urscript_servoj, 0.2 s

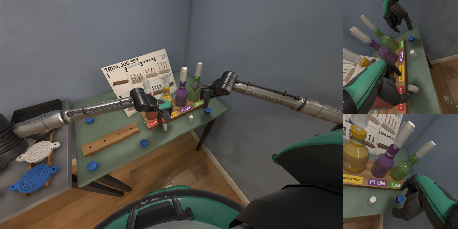R joints 44 71 -54 118 39 -68 63, 481 -293 143, 0 0 -100, 98 -21 0, 34, tips 15 13 124, 15 80 125, 6 44 74, -10 40 66, -21 39 60. L joints 75 25 -93 99 54 -49 31, 451 -81 110, 0 0 -100, -61 80 0, 34, tips 15 -13 125, 15 -80 125, 6 -44 74, -10 -40 66, -21 -39 60. Torso joints 313. Base. Head -14 48. Camera 102 -20 574, 61 -17 -78, -24 -97 1
servoj([0.7736, 1.2343, -0.9478, 2.0651, 0.6862, -1.1785, 1.0958]) # right
rq_move(165) # right
set_thumb([0.015, 0.013, 0.124]) # right
set_index([0.015, 0.080, 0.125]) # right
set_middle([0.006, 0.044, 0.074]) # right
set_ring([-0.010, 0.040, 0.066]) # right
set_little([-0.021, 0.039, 0.060]) # right
servoj([1.3138, 0.4379, -1.6194, 1.7273, 0.9387, -0.8522, 0.5352]) # left
rq_move(166) # left
set_thumb([0.015, -0.013, 0.125]) # left
set_index([0.015, -0.080, 0.125]) # left
set_middle([0.006, -0.044, 0.074]) # left
set_ring([-0.010, -0.040, 0.066]) # left
set_little([-0.021, -0.039, 0.060]) # left
set_torso([0.313])
set_base([0.000, 0.000, 0.0000])
set_head([-0.2476, 0.8306])

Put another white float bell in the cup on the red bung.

servoj([0.7211, 1.1471, -1.0089, 2.0312, 0.5677, -1.1121, 1.1078]) # right
set_little([-0.021, 0.039, 0.059]) # right
servoj([1.2789, 0.4272, -1.6670, 1.6521, 0.9277, -0.7561, 0.4778]) # left
rq_move(164) # left
set_thumb([0.015, -0.012, 0.124]) # left
set_middle([0.006, -0.044, 0.075]) # left
set_base([0.000, 0.000, -0.0002])
set_head([-0.2463, 0.8307])
